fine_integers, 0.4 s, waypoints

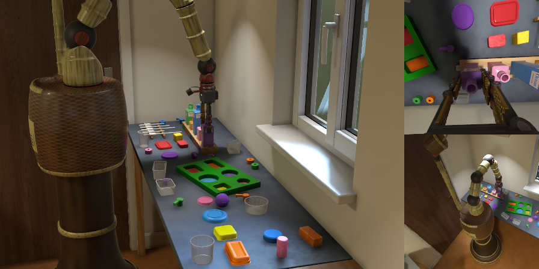R 560 -19 897, 1 0 -100, 10 99 0, 47. Camera -247 -2188 1633, 32 89 -32, 94 -34 0
55987,-1883,89685,1606,31309,-46,4665

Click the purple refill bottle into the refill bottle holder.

56046,-1857,89524,1607,31336,-55,5885
